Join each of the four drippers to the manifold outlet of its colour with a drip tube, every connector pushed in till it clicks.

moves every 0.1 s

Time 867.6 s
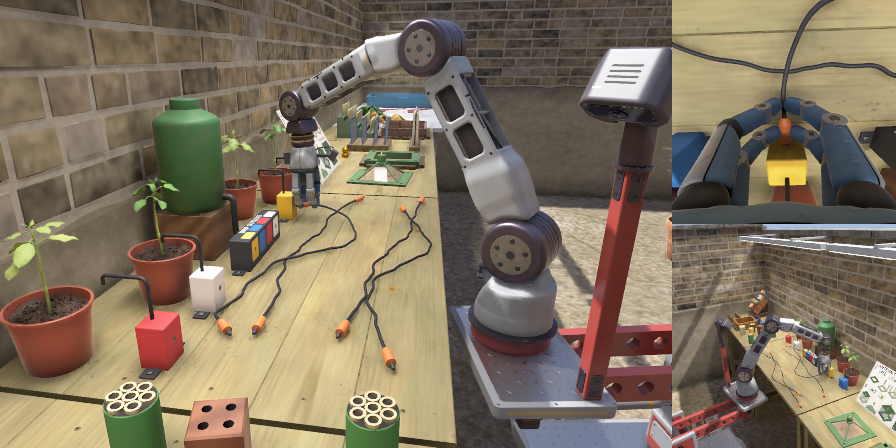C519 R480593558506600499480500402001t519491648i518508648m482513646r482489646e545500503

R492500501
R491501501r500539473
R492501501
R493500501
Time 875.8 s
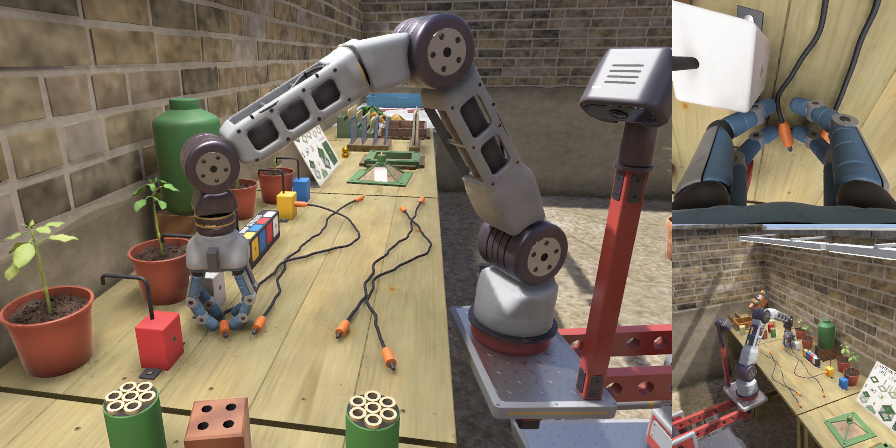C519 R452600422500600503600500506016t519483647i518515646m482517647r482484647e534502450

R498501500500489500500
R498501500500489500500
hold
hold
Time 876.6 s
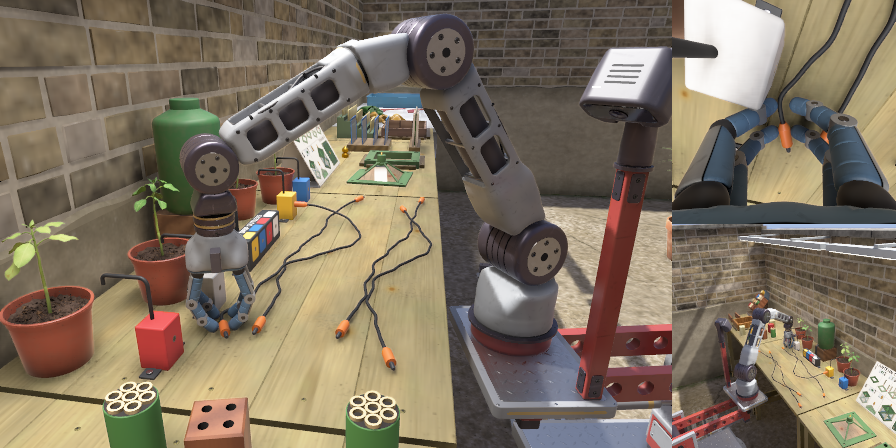C519 R451601422499600503598500518011t519486647i518513647m482515647r482486647e533503450

Rt500506500i500494500m500498500r500506500
Rt500506500i500494500m500500499r500501500
Rt500506500i500494500
Rt500506499i500494499r500500499
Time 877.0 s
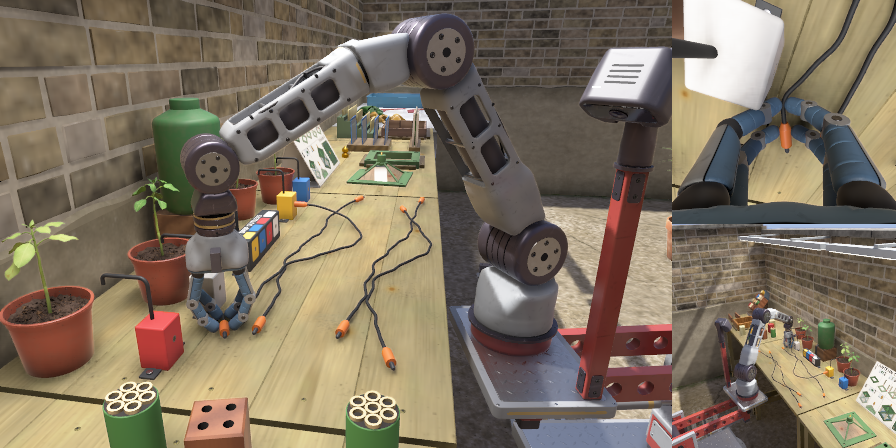C519 R451601422499600503598501518002t519491648i518509648m482516646r482487647e533502450

Rt500507499i500493499
Rt500503499i500497499r500501500
R501503500500499499500t500514493i500481491m500484494r500517493
Rt500525486i500466479m500469484r500532483
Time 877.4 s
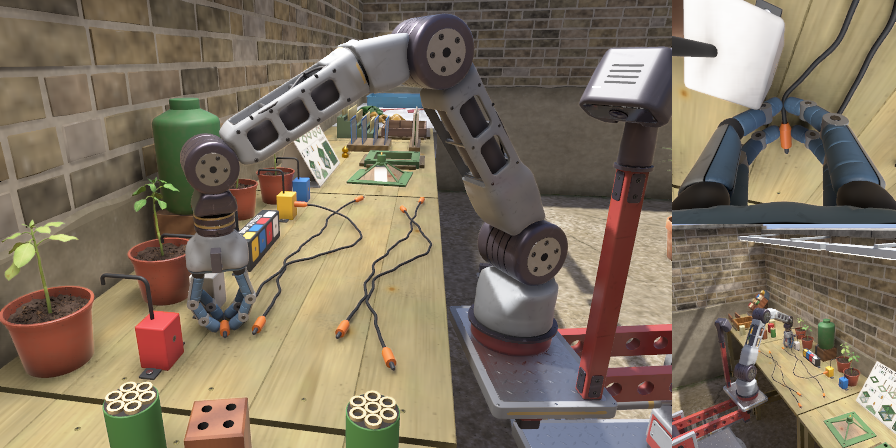C519 R451601422499600503598500519001t518491648i518508648m482515646r482489646e533502450

Rt500533478i500457467m500460474r500540472
Rr500539474
R500501500500501500500t500532479m500461475r500538474
R501492501499501501500i500457468
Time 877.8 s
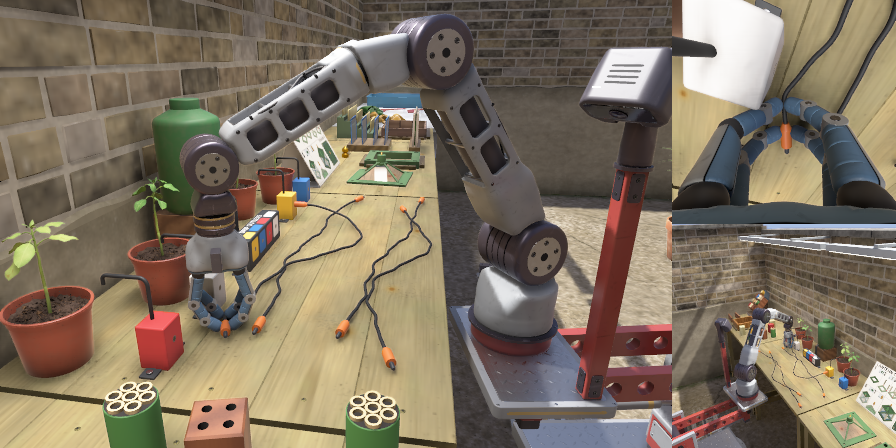C519 R451601422499600503598500518000t518492648i518508648m482514646r482490645e533503449

R502482503498502503500
R504476506496506507500
R506479508495510510500
R507482510494512512500
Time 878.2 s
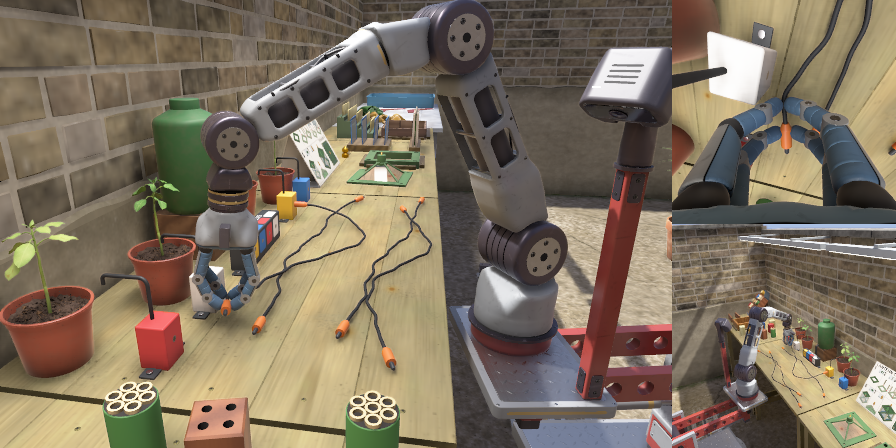C519 R453592425488599498599512508000t518492648i518508648m482514646r482490645e542497453

R507485511493514511500
R508487512492515510500
R509488514492515510500
R510489515493516509500
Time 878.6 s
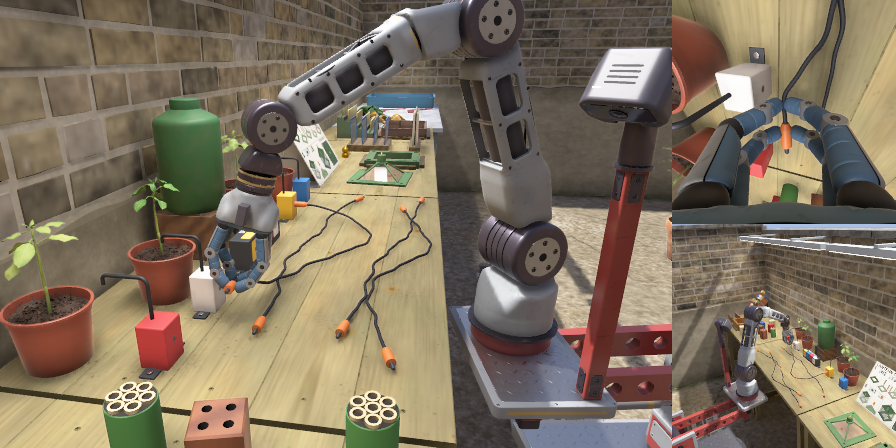C519 R456587430472596492595526485000t518492648i518508648m482514646r482490645e555491459

R511490516493517506500
R510491517494517503500
R511491519494518500500
R511492520495519499500
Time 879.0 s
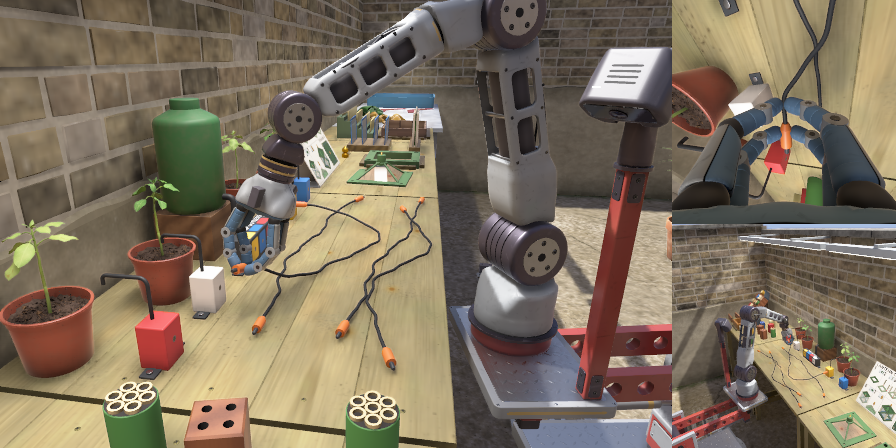C519 R461583437466594491587527458000t518492648i518508648m482514646r482490645e565488464

R511493521495519498500
R511494520495518498500
R511496520495518498500
R511497521495519498500
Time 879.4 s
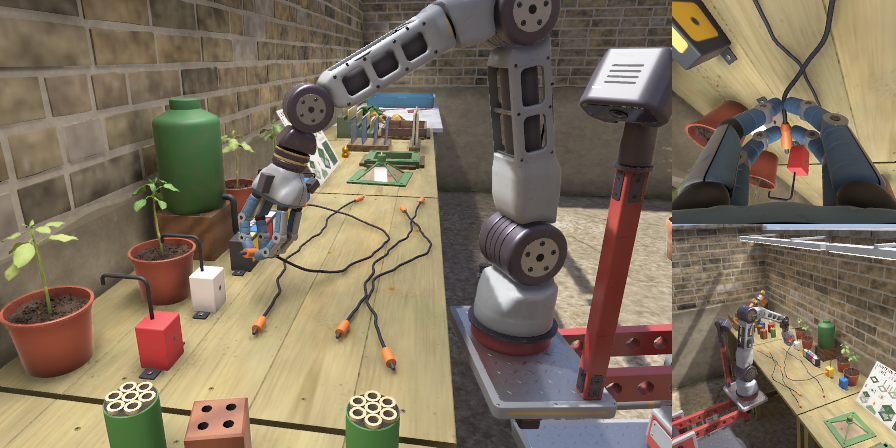C519 R465581446466594493573521435000t518492647i518508648m482514646r482490645e571487466

R511497521495519498500
R511498521496519499500
R510499521496519499500
R510500522495519499500
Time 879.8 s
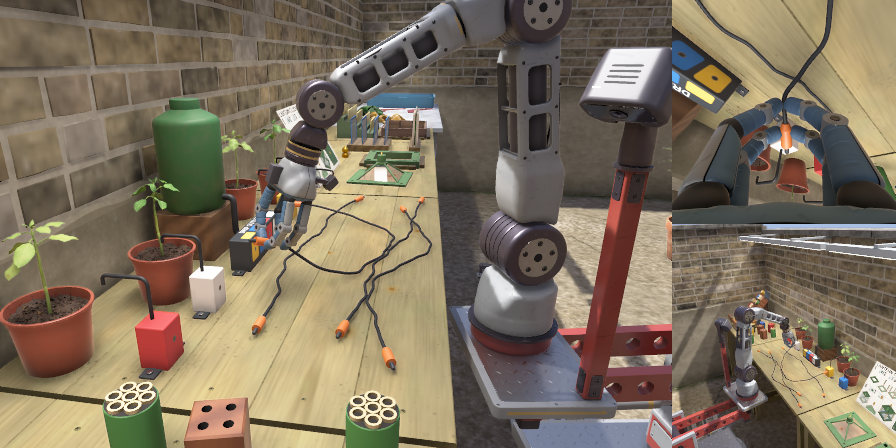C519 R470580455466594496552515416000t518492647i518508648m482514646r482490645e577486468

R510501522495519499500
R509502522496519498500
R509504522496518497500
R507505521497517495500
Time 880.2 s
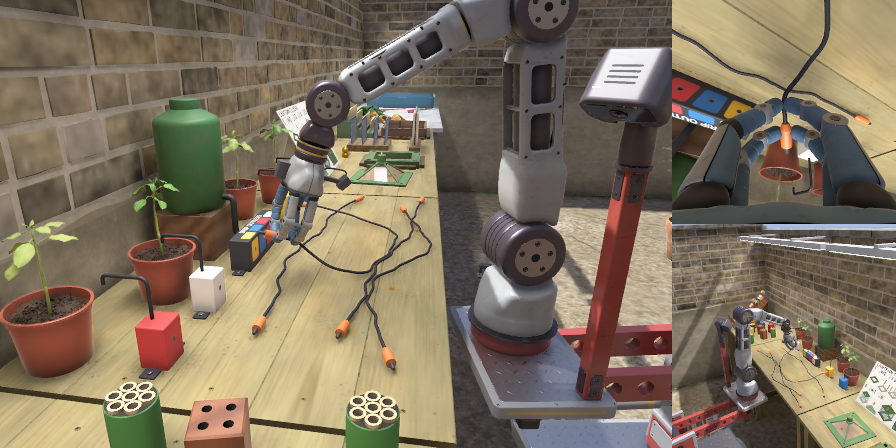C519 R474581464468595498529507404000t518492647i518508648m482514646r482490645e580486469

R505505519497517492500
R503507518498516489500
R502508517498515488500
R501509516498515487500
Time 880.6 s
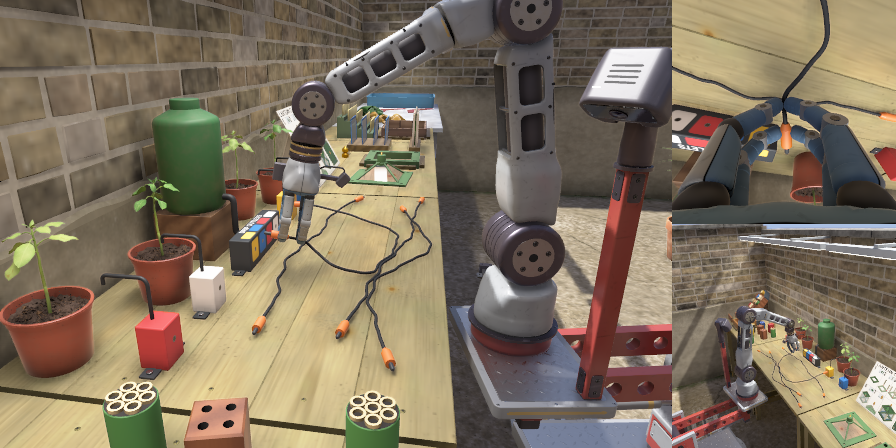C519 R476584471483599500507501400000t518492647i518508648m482514646r482490645e574486470

R499511515499515487500
R495513513499515488500
R492515511499513488500
R488516508500509491500
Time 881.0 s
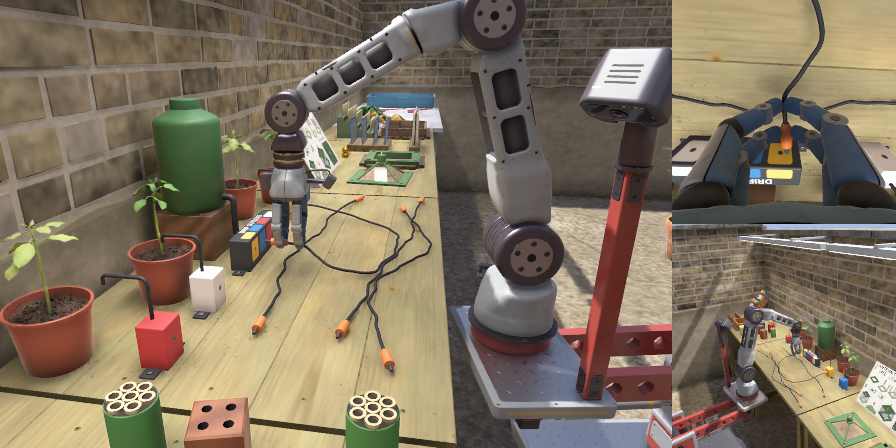C519 R474590477501600499487499401000t518492647i518508648m482514646r482490645e561489471

R487516506500505494500
R491509503
R497503501500501499500
hold
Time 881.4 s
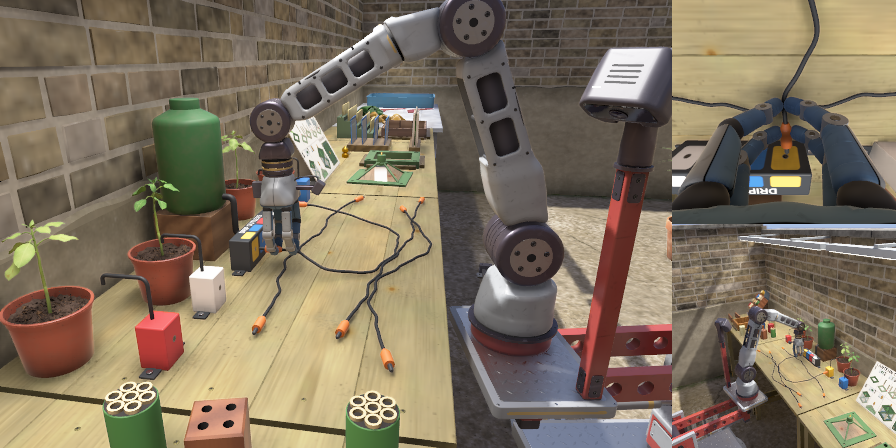C519 R471593478504600499483500401000t518492647i518508648m482514646r482490645e554491472

hold
hold
R499500500
R498501500500501499500
R497501501500502498500
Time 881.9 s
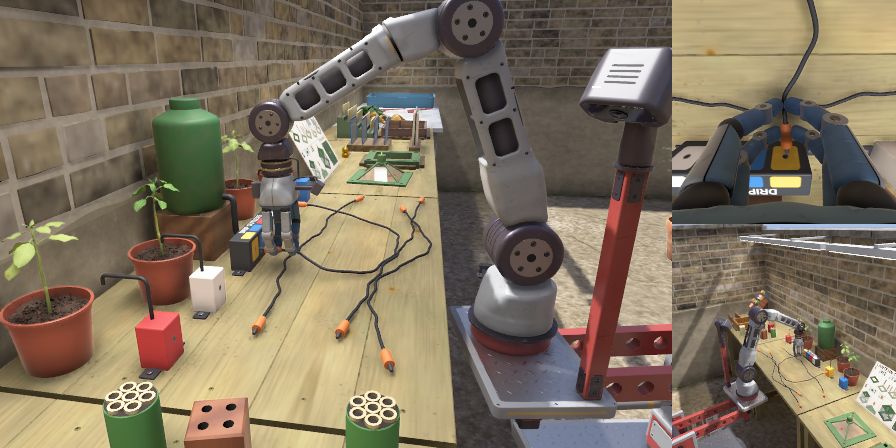C519 R471593478505600499482500402000t518492647i518508648m482514646r482490645e553491472

R496501501499502498500
R496500501499502498500
R496501501
R495500501
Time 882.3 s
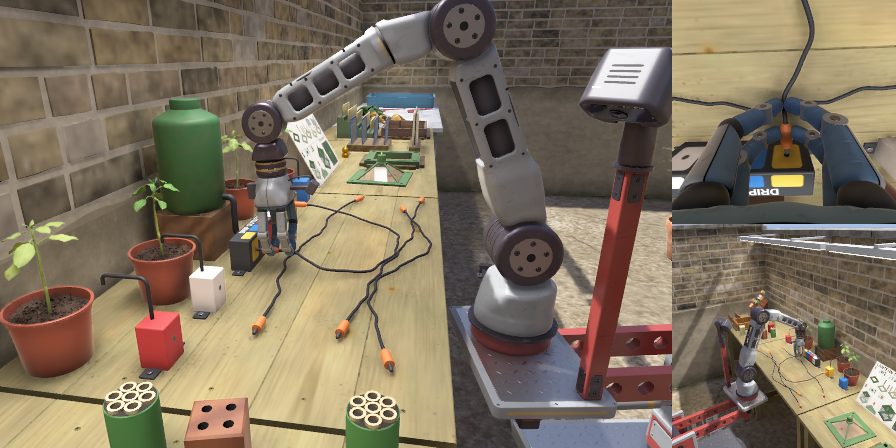C519 R469593478508600498480500402000t518492647i518508648m482514646r482490645e550492472

R494500501
R494500501
R494500501
R493500501
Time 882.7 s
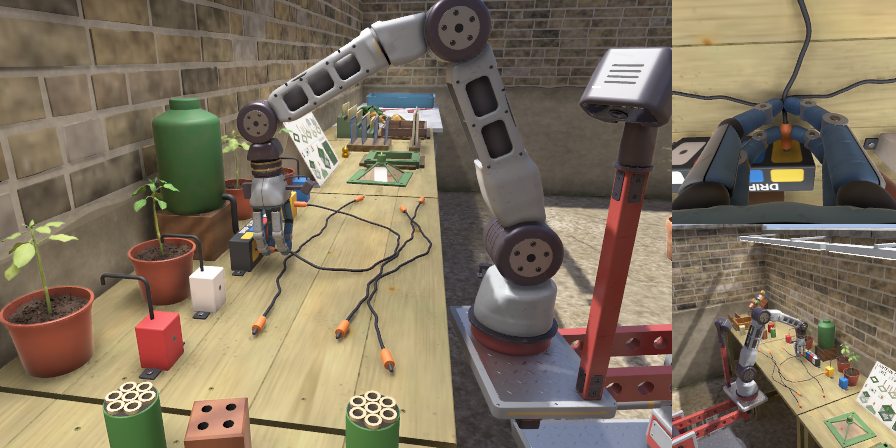C519 R467593479508600498480500402000t518492647i518508648m482514646r482490645e548493473

R493500501
R493500501
R492500501
R492500501
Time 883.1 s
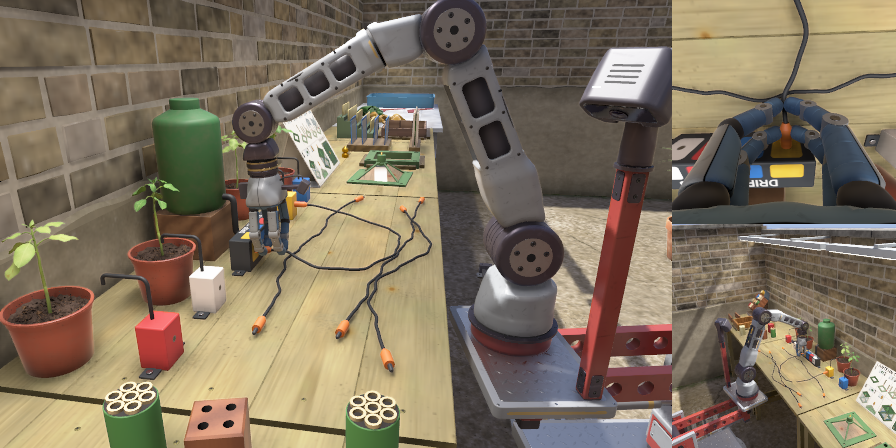C519 R465593479508600498480500402000t518492647i518508648m482514646r482490645e546494473

hold
hold
R498500501
R501500500
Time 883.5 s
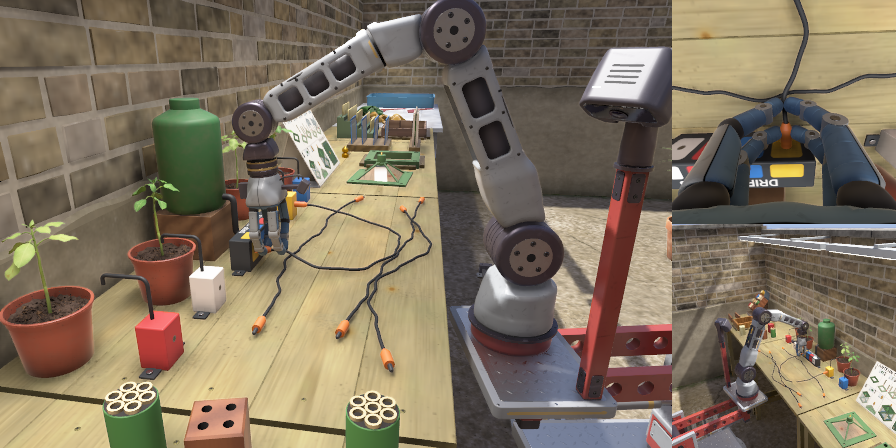C519 R466593479508600498480500402000t518492647i518508648m482514646r482490645e546494473

R501501500
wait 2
R500500500t500531480i500458469r500537475
R499500500t500520487i500470480m500472485r500526485
Rt500498497i500498495m500495497r500502497
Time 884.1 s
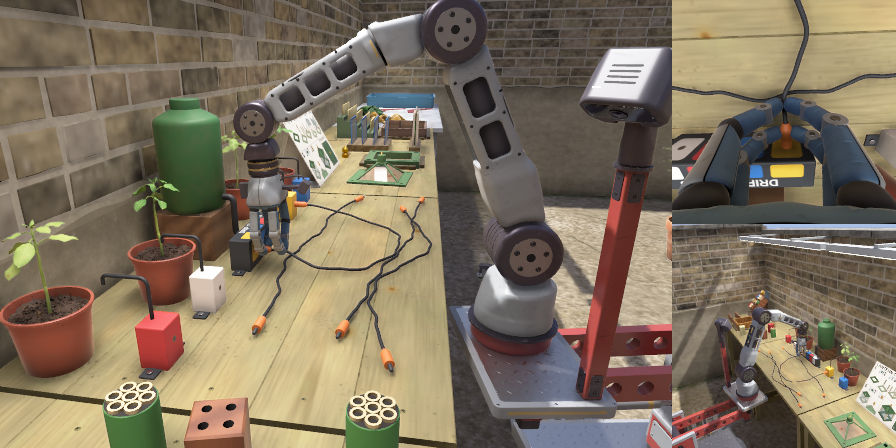C519 R466593479508600498480500402000t518491647i518508647m482514646r482490645e547494473

Rt500481499i500519499m500513501r500483501
Rt500479500i500523500m500516501r500480501
R500499500t500480501i500523501m500518501r500479501
R504490498500501501500t500492500i500511500m500509500r500490500
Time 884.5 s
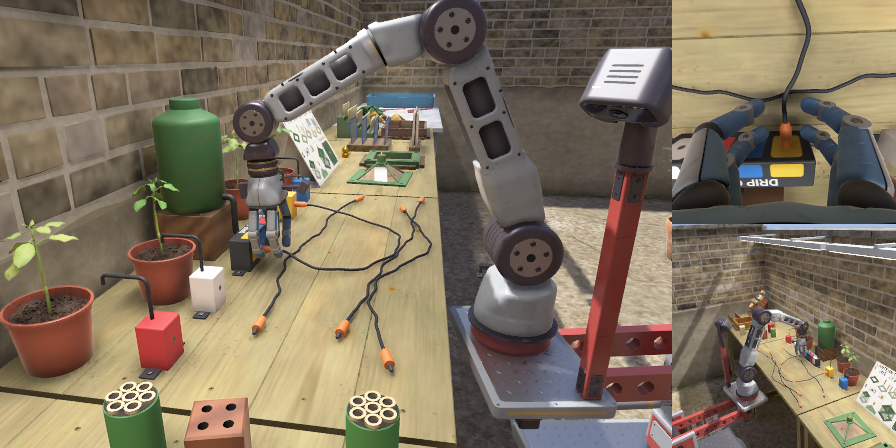C519 R466593479507600498480500402042t518470647i518529646m482530647r482470646e547494473

R508481495500500504500t500499500i500503500m500502500r500498500
R509478490501497509500
R508482486501493513500
R507486484501490515500
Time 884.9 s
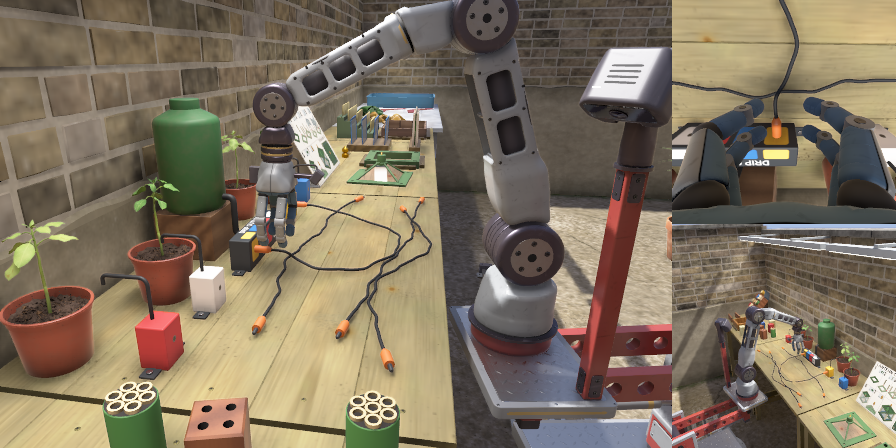C519 R469585474493600500486499401043t518471647i518530646m482530646r482471646e558490471

R506490485501487514500
R504492485502485513500
R503494485502484513500
R504494484502484512500
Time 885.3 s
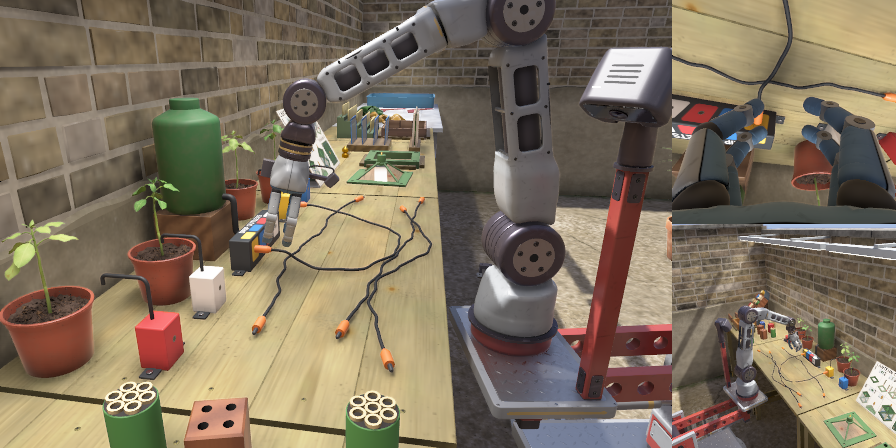C519 R470582468474597499508501400043t518471647i518530646m482529646r482471646e571487469

R504495483503484510500
R503495481504482507500
R502496480504481504500
R501496479504481502500
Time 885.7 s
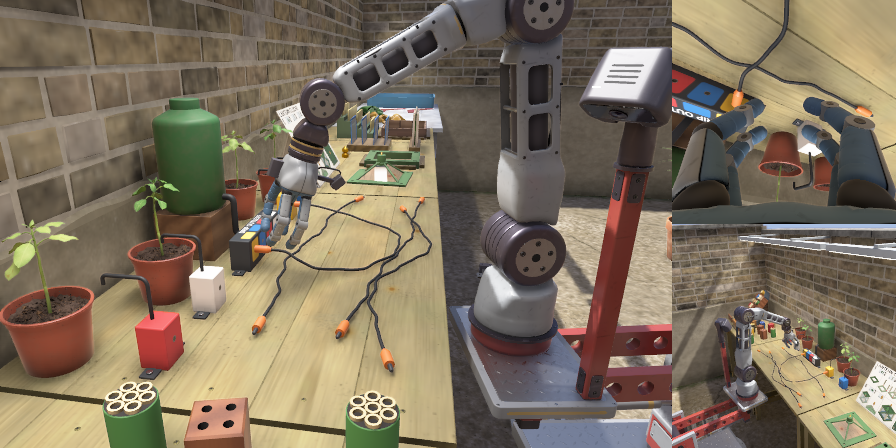C519 R470580460466594497533509406043t518471647i518530646m482529646r482471646e578486469

R501496479505481501500
R501497478505481501500
R501497478505481501500
R501498479505481501500
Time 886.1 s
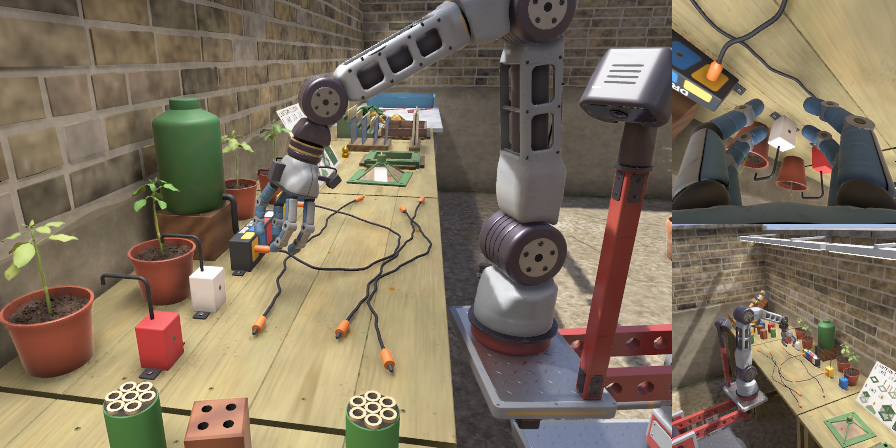C519 R471578451466594495557516420043t518471647i518530646m482529646r482471646e578486468

R501499479505480501500
R501500479504480501500
R501500478504481501500
R500500478504481501500
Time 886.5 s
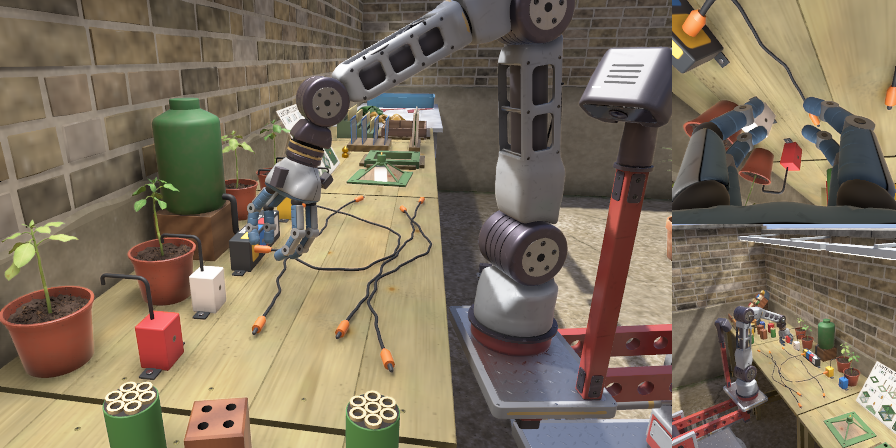C519 R471578442467594492577522440043t518471647i518530646m482529646r482471646e577486467

R500501478504481501500
R500502478504481501500
R500502479504481501500
R500503479505481502500
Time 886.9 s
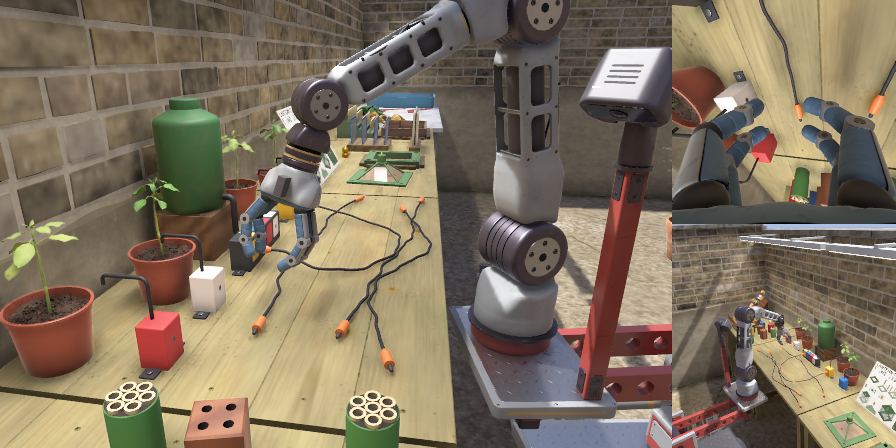C519 R471579433468594489590526465043t518471647i518530646m482529646r482471646e575486466

R500505480505482502500
R500509482504486502500
R500512486502491501500
R501508492501495501500
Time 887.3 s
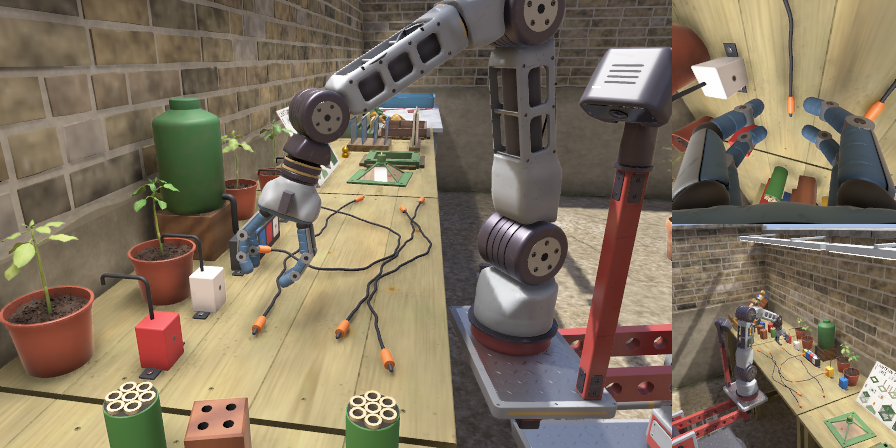C519 R471583426468594488594530483043t518471647i518530646m482529646r482471646e572487464

hold
R500500500
hold
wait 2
R498505499501501498500t500503500i500497500m500497500r500503500
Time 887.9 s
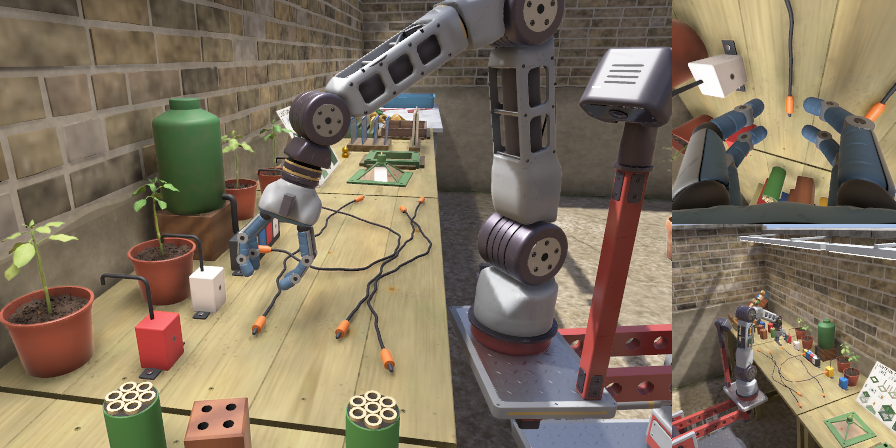C519 R471583426468594488594530484043t518471647i518530646m482529646r482471646e571487463

R496509498502501495500t500507500i500493500m500493500r500506500
R494512498503501492500i500490500m500490500r500509500
R494512498504501490500t500505500i500495500m500495500r500504500
R494515498506501487500t500505500i500495500m500495500r500504500
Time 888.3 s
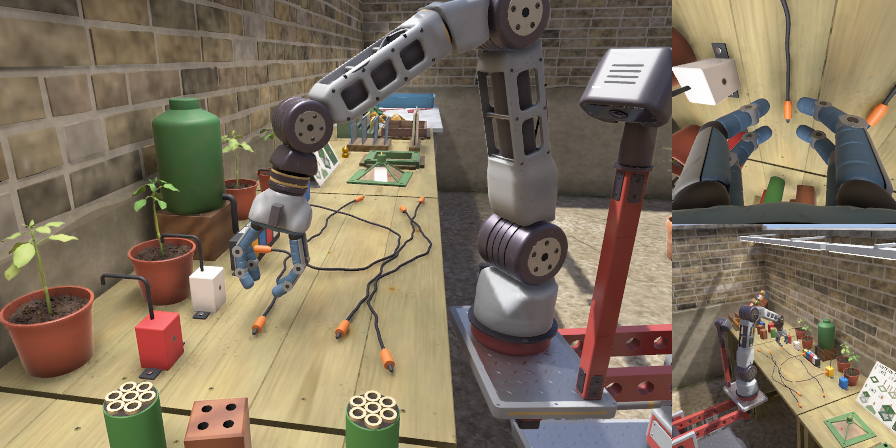C519 R469587425477597492596521483028t518477646i518522647m482522647r482478646e563489460

R494516497507501486500t500503499i500496499m500496499r500503499
R495516497506501487500t500511496i500484494m500484494r500516495
R496515498505501489500t500501500i500499500m500499500r500501500
R496516499504501492500t500503499i500495499m500495499r500505499
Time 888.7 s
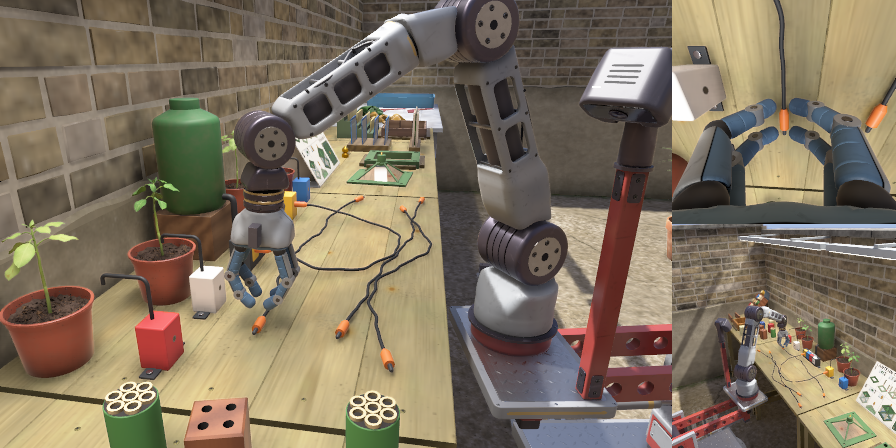C519 R467594424496600500598504483011t518485644i518512643m482512643r482487644e550493455

R497517499503500495500t500495502i500507503m500507503r500494503
R499516499
R500513500500500499500
R500507500
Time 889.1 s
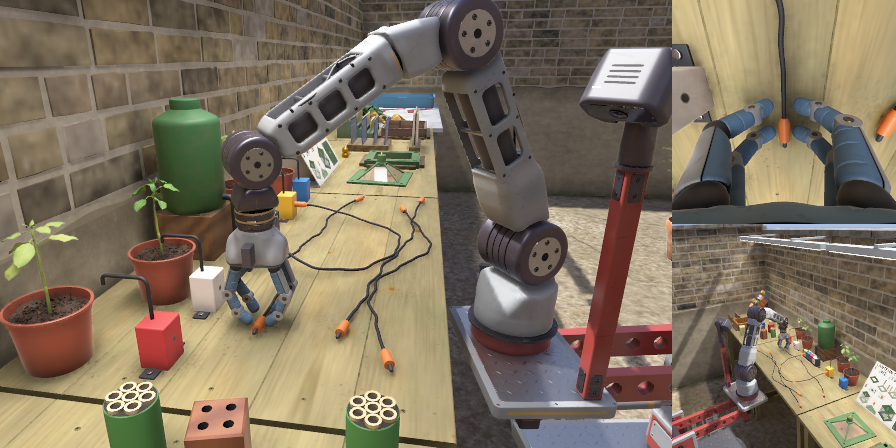C519 R467600424501600503599500483021t518481646i518518646m482518646r482481646e545496452

hold
hold
hold
R500502500500501500500t500501500i500499500m500499500r500502500
R500503500t500504500i500496500m500496500r500505500
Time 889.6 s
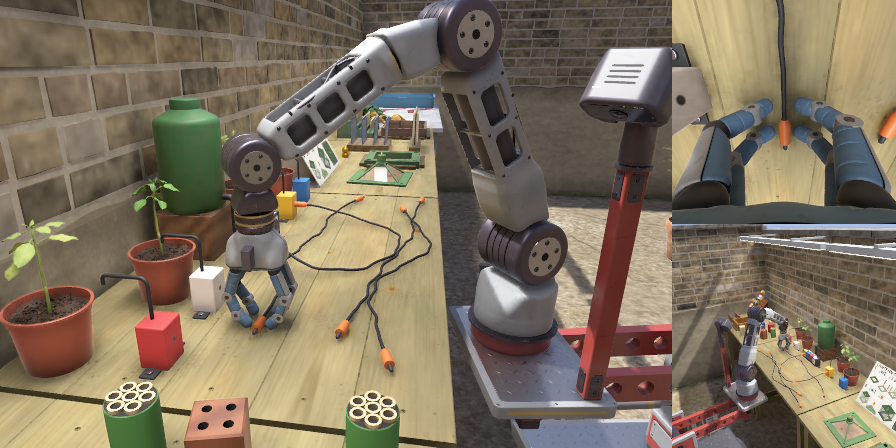C519 R467601424501600503598500483022t518481646i518519646m482519646r482481646e544496452

R501503500500501500500
Rt500504500i500496500m500496500
Rt500504500i500495500m500496500r500505500
Rt500504500m500496500r500505500
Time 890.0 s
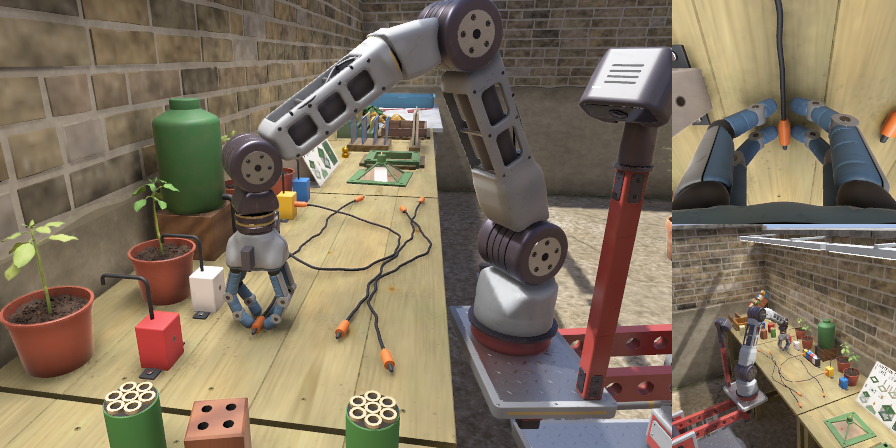C519 R467601424500600502598500481012t518486646i518514646m482515646r482485646e544496452

Rt500504500i500495500m500496500
Rt500504500i500495500m500501500r500500499
Rt500504501i500495500m500501500r500499500
Rt500504501i500495500
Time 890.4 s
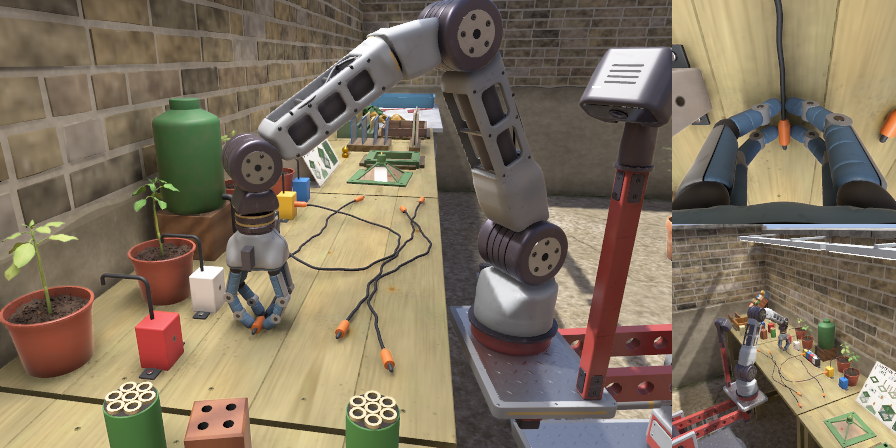C519 R467601424500600502598500482003t518490647i518509647m482514646r482485646e544496452

Rt500505500i500495500
Rt500506499i500494499
Rt500505499i500493499
R500501500t500513494i500482491m500484494r500515494
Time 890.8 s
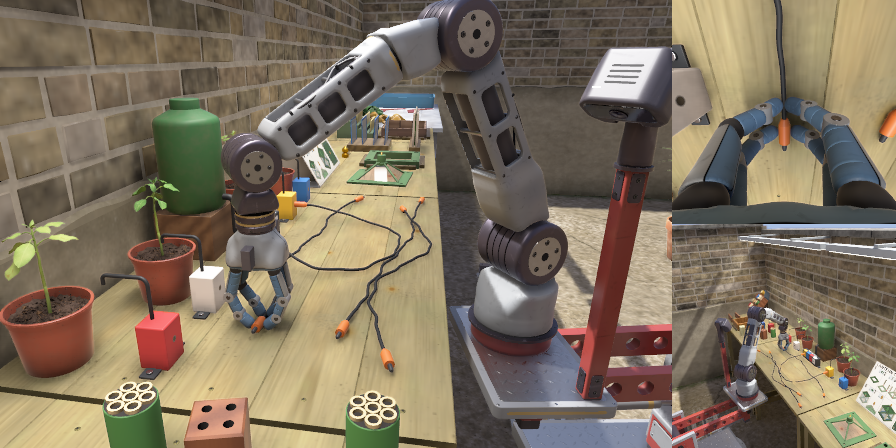C519 R467601424501600503598500482001t518492648i518509648m482515647r482485647e544496452

R500495500500500501500t500524487i500467480m500469484r500531484
R500487501499502503500t500532479i500457467m500459473r500541473
R501482501497507505500r500539474
R502484501496511507500
